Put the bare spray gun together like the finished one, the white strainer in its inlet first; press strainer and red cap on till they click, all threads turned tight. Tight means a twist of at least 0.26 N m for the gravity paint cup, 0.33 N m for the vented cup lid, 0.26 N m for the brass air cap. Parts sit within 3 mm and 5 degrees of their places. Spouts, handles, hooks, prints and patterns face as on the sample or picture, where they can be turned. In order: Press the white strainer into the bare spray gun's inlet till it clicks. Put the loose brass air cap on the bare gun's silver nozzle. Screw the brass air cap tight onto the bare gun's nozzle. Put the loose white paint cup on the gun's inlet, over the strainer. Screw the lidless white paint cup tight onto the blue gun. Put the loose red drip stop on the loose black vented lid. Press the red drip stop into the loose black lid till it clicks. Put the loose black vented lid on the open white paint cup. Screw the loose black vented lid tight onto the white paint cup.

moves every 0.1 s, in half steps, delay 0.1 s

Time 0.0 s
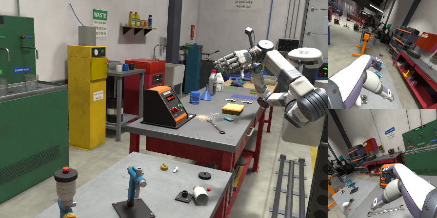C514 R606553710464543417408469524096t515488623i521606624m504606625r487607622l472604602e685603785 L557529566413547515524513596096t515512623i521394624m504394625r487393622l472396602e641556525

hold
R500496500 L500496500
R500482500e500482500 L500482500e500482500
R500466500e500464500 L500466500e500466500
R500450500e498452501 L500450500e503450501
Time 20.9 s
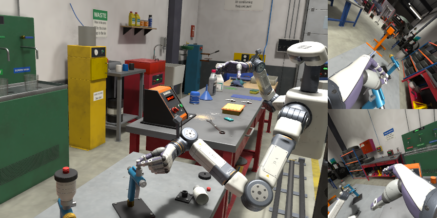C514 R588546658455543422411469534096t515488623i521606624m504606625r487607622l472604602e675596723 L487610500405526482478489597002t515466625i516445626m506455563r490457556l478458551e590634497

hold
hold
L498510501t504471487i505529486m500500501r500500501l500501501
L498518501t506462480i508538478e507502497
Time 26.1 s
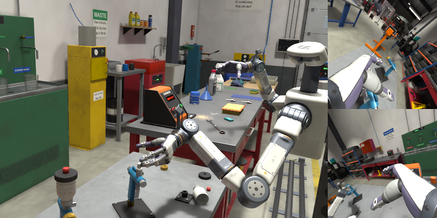C514 R588546658455543422411469534096t515488623i521606624m504606625r487607622l472604602e674596723 L487602500405526482478489597096t515512623i524397625m507394626r490460566l479461560e586631497

L494478541492514484500t500486501i500509500m500511500
L495492564488520479500t500490500i500508499m500511500
L494508579486524475500t500489500i500510500m500512500e476484509
L493520582485524473500t500489500i500510500m500512500e478486509
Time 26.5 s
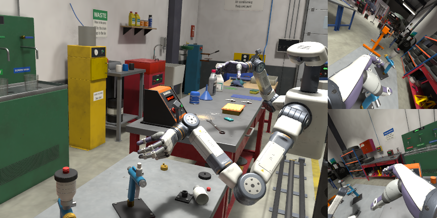C514 R588546658455543422411469534096t515488623i521606624m504606625r487607622l472604602e674596723 L487599510407536490489498599070t515495625i523411626m506411626r490460566l479461560e581627498

L494526579485526473500t500497500i500501500m500501500e479488512
L496530579485526473500t501485498i500506499m500507498r500500498l500499498e482494515
L499528575485526473500t500498500i500504500m500503500r500500501l501500500
L500528573485528473500i500501500m500502500r500500501
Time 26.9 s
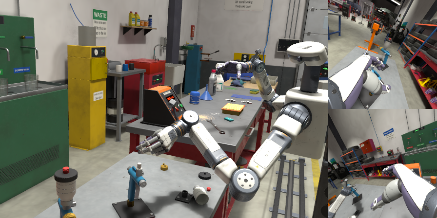C514 R588546658455543422411469534096t515488623i521606624m504606625r487607622l472604602e675596723 L486605527415553501507509599049t515483624i523419625m506420625r490460565l478461559e577626501

L500530573487528473500t500503500i500501500m500500501r500500501l500500501
L500532573486528475500t500501500
L501530570486528475500e480496521
L503532569486528475500e480494521
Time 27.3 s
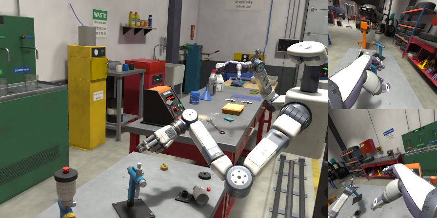C514 R588546658455543422411469534096t515488623i521606624m504606625r487607622l472604602e675596723 L487611540426566509525515596050t515485624i523421625m506421626r490460566l479461560e574626505

L505530569486526475500
L508532570486528475500
L508532572486528475500
L508534572486528475500
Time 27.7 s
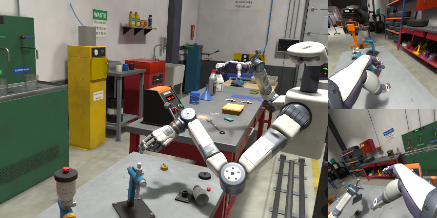C514 R588546658455543422411469534096t515488623i521606624m504606625r487607622l472604602e674596723 L488618555441579515546518587049t515485624i523421625m506421626r490460566l478461560e570625510

L511534573486528475500
L513534572487528477500e483498534
L516536575487530477500e484498536
L518536575487530477500e485500540
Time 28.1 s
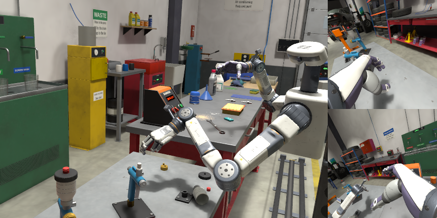C514 R588546658455543422411469534096t515488623i521606624m504606625r487607622l472604602e675596723 L492626572461591516568516572049t515485624i523421625m506421626r490460566l478461560e566625520

L523536577487530477500e485502544
L526538578485530478500e488502546
L528542579485530478500e489502549
L533544580485528478500
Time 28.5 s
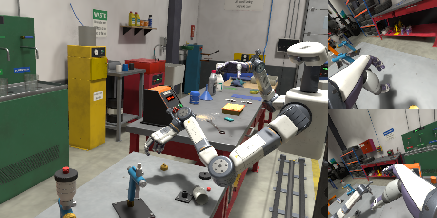C514 R588546658455543422411469534096t515488623i521606624m504606625r487607622l472604602e674596723 L498634588479597513583511554049t515485624i523421625m506421626r490460566l478461560e563626529

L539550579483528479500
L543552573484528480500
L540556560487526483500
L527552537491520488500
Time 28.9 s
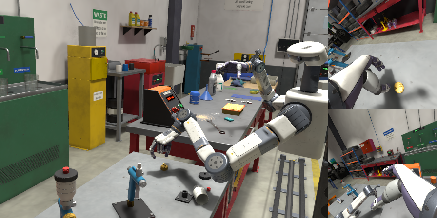C514 R588546658455543422411469534096t515488623i521606624m504606625r487607622l472604602e675596723 L505644601494600504593504538049t515485624i523421625m506421626r490460566l478461560e563627537

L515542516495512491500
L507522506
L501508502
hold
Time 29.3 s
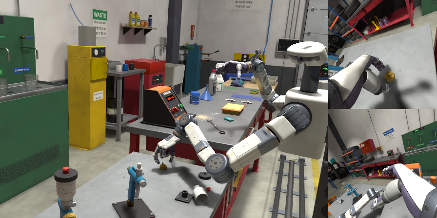C514 R588546658455543422411469534096t515488623i521606624m504606625r487607622l472604602e675596723 L510652606501600500596499528049t515485624i523421625m506421626r490460566l478461560e565630540

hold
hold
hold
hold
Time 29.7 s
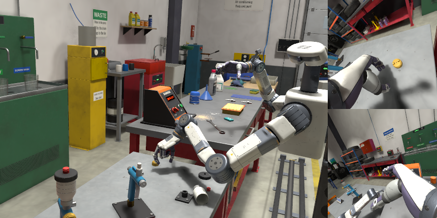C514 R588546658455543422411469534096t515488623i521606624m504606625r487607622l472604602e675596723 L509652606500600500596499528049t515485624i523421625m506421626r490460566l478461560e565630540

hold
L493496505501508504500
L487492511503516507500
L480486521502524510500
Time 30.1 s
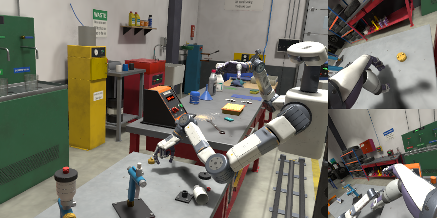C514 R588546658455543422411469534096t515488623i521606624m504606625r487607622l472604602e675596723 L508652607499600501597501525049t515485624i523421625m506421626r490460566l478461560e564629539

L477484524502530512500
L474486527502534510500e488482485
L472490528500536506500
L468492529499536503500
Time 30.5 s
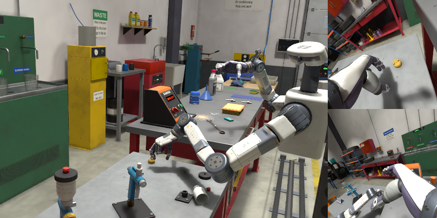C514 R588546658455543422411469534096t515488623i521606624m504606625r487607622l472604602e675596723 L503649612492600503600508504049t515485624i523421625m506421626r490460566l478461560e562626537

L469496531497536499500
L470502529496534495500
L474510527495530491500
L480518521496524491500
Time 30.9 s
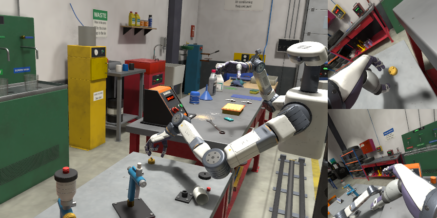C514 R588546658455543422411469534096t515488623i521606624m504606625r487607622l472604602e675596723 L498648617494600502598506482049t515485624i523421625m506421626r490460566l478461560e560623539

L490520512497516493500
L495514504499508496500
L498506501
hold
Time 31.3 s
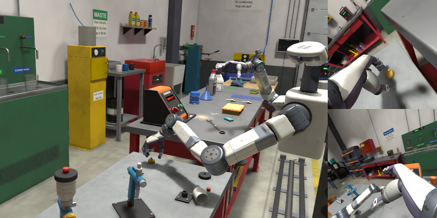C514 R588546658455543422411469534096t515488623i521606624m504606625r487607622l472604602e675596723 L495652620500600500595500469049t515485624i523421625m506421626r490460566l478461560e559622542

L502502499
hold
hold
hold
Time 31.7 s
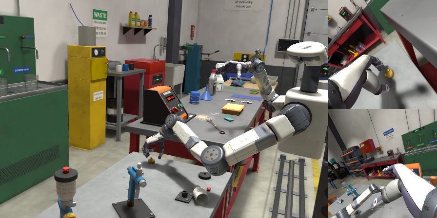C514 R588546658455543422411469534096t515488623i521606624m504606625r487607622l472604602e675596723 L496652620500600500595500469049t515485624i523421625m506421626r490460566l478461560e559622542

L493508509
L487518516
L488522518
L492522512
L495520504
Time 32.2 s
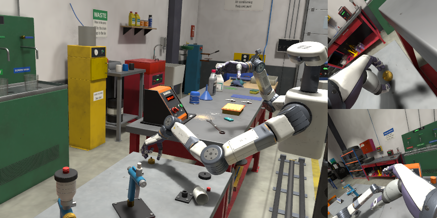C514 R588546658455543422411469534096t515488623i521606624m504606625r487607622l472604602e675596723 L494655623500600500595500469049t515485624i523421625m506421626r490460566l478461560e559622545

L498522501
L500518500
L501514502
L500506500
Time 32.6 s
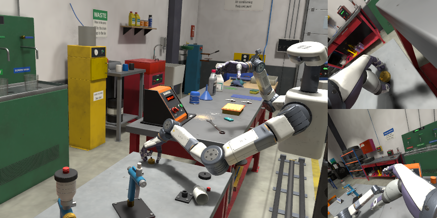C514 R588546658455543422411469534096t515488623i521606624m504606625r487607622l472604602e675596723 L493659623500600500595500469049t515485624i523421625m506421626r490460566l478461560e560623545

hold
hold
Lt500494500i500506500m500507500
Lt500488500i500512500m500513500
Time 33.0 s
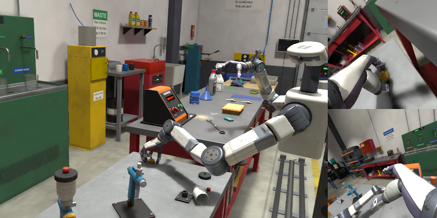C514 R588546658455543422411469534096t515488623i521606624m504606625r487607622l472604602e675596723 L493660623500600500595500469049t515485624i523421625m506421626r490460566l478461560e560624545

Lt500488500i500512500m500513500
Lt500490500i500507500m500506500
Lt500500499i501500500m500502499
Lt501492498i500503499m500505498r500500499l501500499
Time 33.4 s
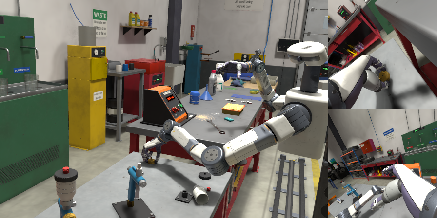C514 R588546658455543422411469534096t515488623i521606624m504606625r487607622l472604602e675596723 L493660623499600500595501469030t515476625i524432626m507432626r490460566l478461560e560624545

Lt501484495i499507498m499509496r500500497l501500497
Lt502478494i498510497m499511496
Lr500500497l501500497
Li499511497m500511496r500500497l501500497
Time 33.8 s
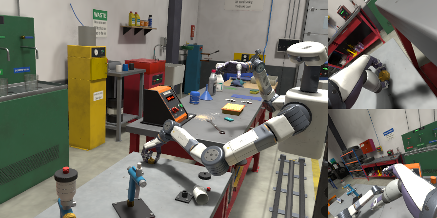C514 R588546658455543422411469534096t515488623i521606624m504606625r487607622l472604602e675596723 L493660623500600500595500469028t515475624i523432625m506433625r490460563l479461557e560624545

Lt501486497i499507499m500508498r500500497
Lr500500497l500500498
Lr500500497l500500498
Ll500500498
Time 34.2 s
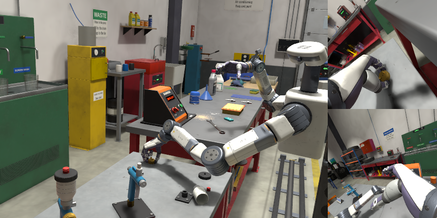C514 R588546658455543422411469534096t515488623i521606624m504606625r487607622l472604602e675596723 L493660623499600500595500469028t515476624i523432626m506433626r491460559l479461554e560624545

L502490499501500497500
L500470496501498497500t500485496m500508497r499499498l500499499
L504458477507492497500
L510462449512482493500
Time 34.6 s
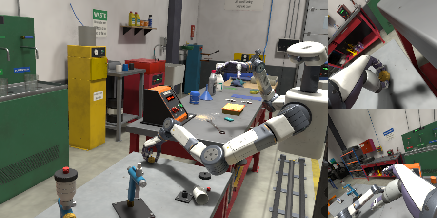C514 R588546658455543422411469534096t515488623i521606624m504606625r487607622l472604602e675596723 L493656623501600501595500470028t515476624i523432626m506433626r490460558l479460552e560623545

L517476421517476489500t500484496i500508498r500499499l500499499
L516486408521472488500t501481495i499509497m500509496e519510411
L516494404524470489500t501479494i499510497m500511496r500498499l500499499
L516496404524470489500t501478494i499510497
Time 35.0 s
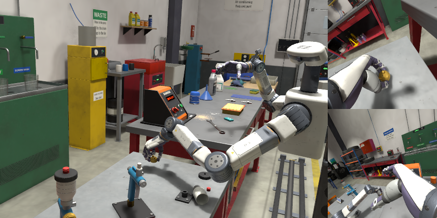C514 R588546658455543422411469534096t515488623i521606624m504606625r487607622l472604602e675596723 L496652607506599515599496487028t515475624i524433625m506433626r490459557l478459551e562624532

L516498408522472490500
L515500411522472490500
L514500413524472489500
L513500411526472490500
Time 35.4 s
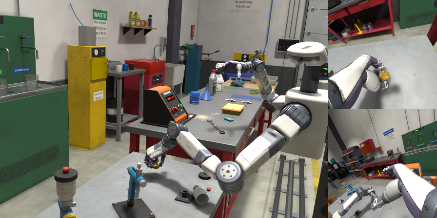C514 R588546658455543422411469534096t515488623i521606624m504606625r487607622l472604602e675596723 L500651587509593535599488509027t515475624i524433625m506433626r490458556l478458551e571626510

L511500412526472490500
L511500412524472491500
L510498415525474493500e552482429
L510496415527474492500
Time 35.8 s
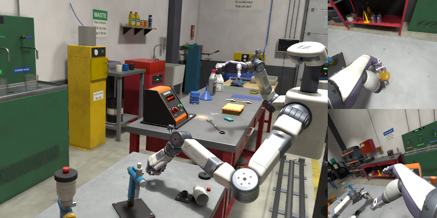C514 R588546658455543422411469534096t515488623i521606624m504606625r487607622l472604602e675596723 L502651572506586551595479523027t514475624i524433625m506433626r490458556l478458551e579625498

L509496417527474492500
L509496417527474492500
L509496417527474492500
L506496416529474491500t503479494m499511495
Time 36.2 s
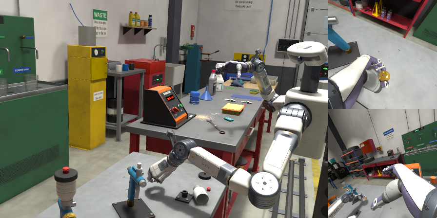C514 R588546658455543422411469534096t515488623i521606624m504606625r487607622l472604602e675596723 L503649555500574567588468535027t514475624i524433625m506433626r490458556l478458551e591623485

L506496416529476491500
L506494416529476491500
L504490415529476491500
L504490415529476493500
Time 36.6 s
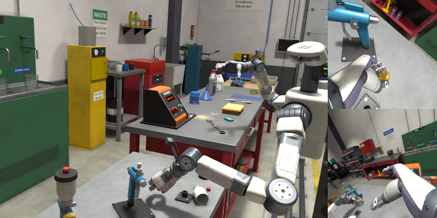C514 R588546658455543422411469534096t515488623i521606624m504606625r487607622l472604602e675596723 L504647536490557581577453543027t516475624i524433625m506434625r490458556l478458551e606626480

L503490418529476493500
L503488418529478491500
L500484416529478491500
L498482417531478490500
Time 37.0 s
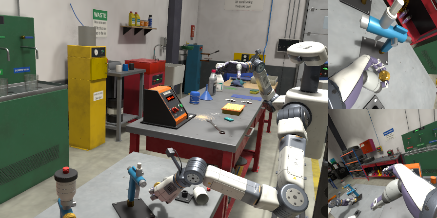C514 R588546658455543422411469534096t515488623i521606624m504606625r487607622l472604602e675596723 L504644519479540589567440543027t516475624i524433625m506434625r490458556l478458551e612630481

L495480416531478492500
L493476415531480492500
L489470416531480490500
L485466416532480490500t501478494i498511497m500510497
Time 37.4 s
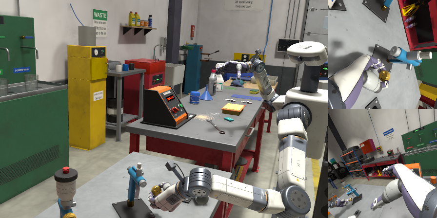C514 R588546658455543422411469534096t515488623i521606624m504606625r487607622l472604602e675596723 L502639504468523592558428538027t516475624i524433625m506434625r490458556l478458551e613631481

L482462419531482490500
L477456423531482490500
L473454442526486490500
L471464468521488492500
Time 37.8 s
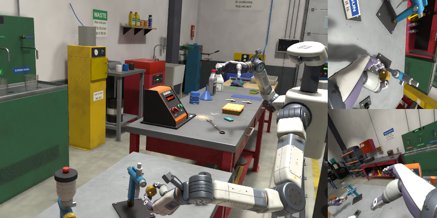C514 R588546658455543422411469534096t515488623i521606624m504606625r487607622l472604602e675596723 L497629486457504590547416527027t515475624i523433625m506433626r490458556l478458551e606625480

L477476490513492495500
L487490501
hold
hold
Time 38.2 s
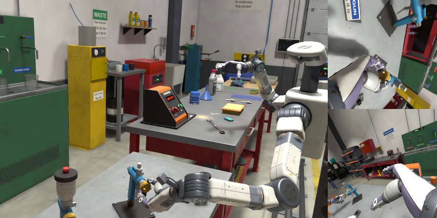C514 R588546658455543422411469534096t515488623i521606624m504606625r487607622l472604602e675596723 L494626485454500589544413523027t515475624i523433625m506433626r490458556l478458551e602623479

hold
L498500507497500508500e506504500
L495498515494500513500
L493500516
L494500513
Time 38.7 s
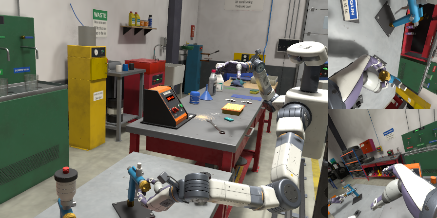C514 R588546658455543422411469534096t515488623i521606624m504606625r487607622l472604602e675596723 L493626487454500589548416525027t515475624i523433625m506433626r490458556l478458551e604624480

L494500511
L495500510
L495498508
L496498506499500503500
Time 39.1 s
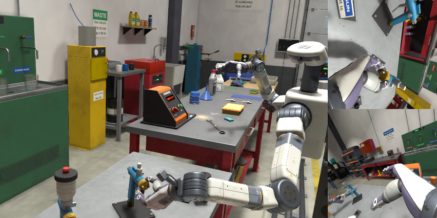C514 R588546658455543422411469534096t515488623i521606624m504606625r487607622l472604602e675596723 L492626489454500589549417525027t515475624i523433625m506433626r490458556l478458551e603625480

L498498505495500508500
L498500505490500519500
L498500505482500537500
L498500505472502556500
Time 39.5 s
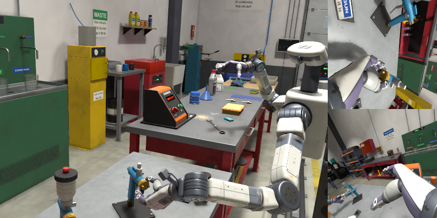C514 R588546658455543422411469534096t515488623i521606624m504606625r487607622l472604602e675596723 L492626489454500589554420528027t515475624i523433625m506433626r490458556l478458551e604627481

L498498505460500573500
L498498505454500586500
L498498505453500589500
L497500503455500588500
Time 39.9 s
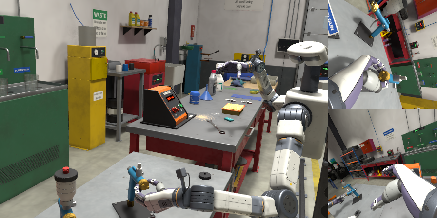C514 R588546658455543422411469534096t515488623i521606624m504606625r487607622l472604602e675596723 L492626489454500589585471544027t515475624i523433625m506433626r490458556l478458551e606641495

L500500504457500583500
L500500504460498575500
L499500503468498562500
L499500503478500543500
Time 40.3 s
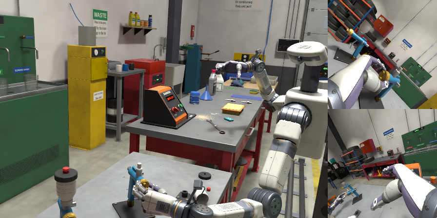C514 R588546658455543422411469534096t515488623i521606624m504606625r487607622l472604602e675596723 L492626489454500589586526544027t515475624i523433625m506434626r490458556l478458551e599645505

L499500503488500524500
hold
L499500503499500503500
hold
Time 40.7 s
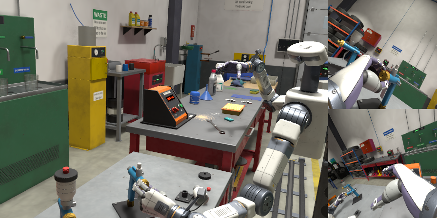C514 R588546658455543422411469534096t515488623i521606624m504606625r487607622l472604602e675596723 L492626489454500589578548541027t515475624i523433625m506434626r490458556l478458551e594644508

hold
Lt500488497i499506498m500506498
Lt500499500i500501500m500501500
Lt500502500i500498500m500498500
Lt500504500i500496500m500496500
Lt500508500i500491500m500489500r500501502l500501501
Lr500501504l500501504
Lt500504500i500495500m500494500l500501503
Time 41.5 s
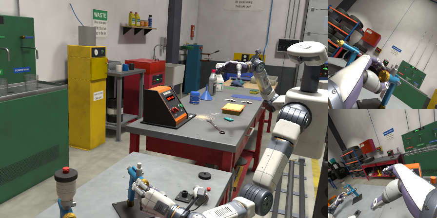C514 R588546658455543422411469534096t515488623i521606624m504606625r487607622l472604602e675596723 L491626490454500589578548541041t515482624i523426625m506426626r490458557l478459552e594644508

Lt499500500r500501506l501501505
L500500500501500497500t500499500
L502500499505500490500r500501505l500500503
L502500499513500473500r500500502l500500502
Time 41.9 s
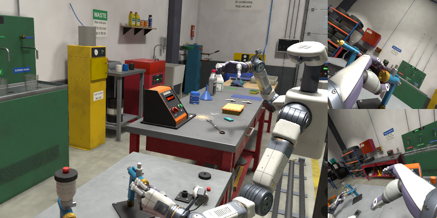C514 R588546658455543422411469534096t515488623i521606624m504606625r487607622l472604602e675596723 L491626489454500589578547541046t515484624i523423625m506422626r490459563l479460557e594644508

L502500499524500456500r500500502
L500498500532500438500e558498450
L500498500540500425500l501500501
L501498502546500418500
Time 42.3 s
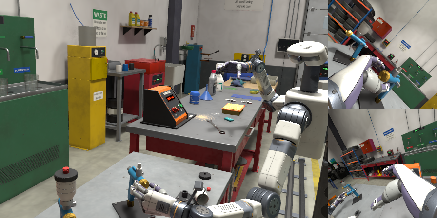C514 R588546658455543422411469534096t515488623i521606624m504606625r487607622l472604602e675596723 L492626489454501589588509546046t515483624i523423625m506422626r490460566l478460559e605643499

L500500500548500413500l500501501
L500500500548500409500e510420410
L499498498551500403500
L499500498554500400500
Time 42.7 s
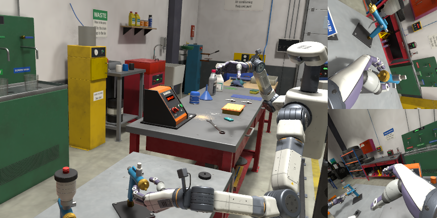C514 R588546658455543422411469534096t515488623i521606624m504606625r487607622l472604602e675596723 L492626490454500589577450540046t515483624i523423625m506422626r490460566l478461560e609634486

L497500499557500397500
L496500501555500397500t500496500i500503500m500504499
L498498501548500407500t500491500i500509500m501509500
L500498500538500425500t500494499i500502500m500503499r500500499l501500499
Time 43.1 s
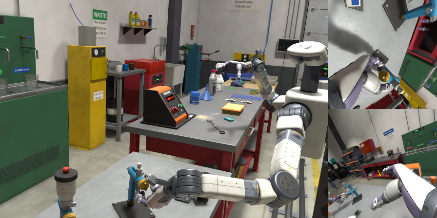C514 R588546658455543422411469534096t515488623i521606624m504606625r487607622l472604602e675596723 L491626490454499589513401506042t515482625i523425625m506425625r490460566l478461560e593610476

L501498497527500449500t500499500i500502500m500502500r499500500l501500500
L501498497516500468500i500505500m500505500r500500501
L499500498505502490500i500505500m500504500r500500501
L500500500495502508500i500505500m500505500
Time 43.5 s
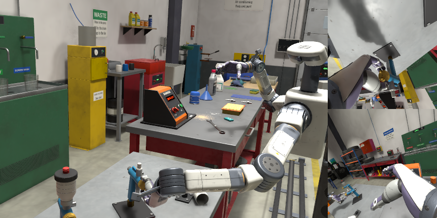C514 R588546658455543422411469534096t515488623i521606624m504606625r487607622l472604602e675596723 L492626489454500589480403489034t515478624i523429625m506429625r490460566l479461559e586602477

L499500503486500529500t500495499i500502499m500502499r500500499
L501500502477500545500t501487498i500505499m500506498r500500497l500499498
L500500500465500565500t502480495i499509498m500509497l501500497
L500500500458500580500t501480494i499510497m500509496r500500497l501500497e578574498
